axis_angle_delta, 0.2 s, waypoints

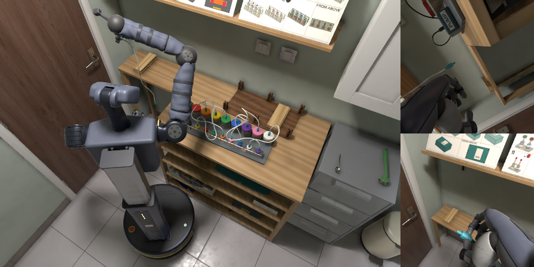R 484 14 1433, 21 40 -89, 89 -46 1, 1, tips 18 35 105, 18 57 107, 7 45 62, -10 43 56, -22 42 50. L 406 61 965, 85 50 -16, -50 86 0, 15, tips 17 -26 106, 17 -68 108, 7 -44 74, -10 -40 66, -21 -39 59. Base. Camera -661 -315 2204, 58 -2 -81, -7 -100 -3

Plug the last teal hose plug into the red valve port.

right position: -3.7 1.3 -0.6; rotation: 0.60 -0.21 -0.77 2.7; gripper: 0.0; thumb: 0.3 1.5 -0.8; index: 0.4 -1.6 -1.1; middle: 0.0 -0.1 0.1; ring: 0.0 0.0 0.0; little: 0.0 0.0 0.0
left position: 0.0 0.0 0.0; rotation: 0.04 -0.02 1.00 0.5; gripper: 1.5; thumb: 0.0 0.0 0.0; index: 0.0 0.0 0.0; middle: 0.0 0.0 0.0; ring: 0.0 0.1 -0.1; little: 0.0 0.0 0.0
base: 0.0 0.0 0.0
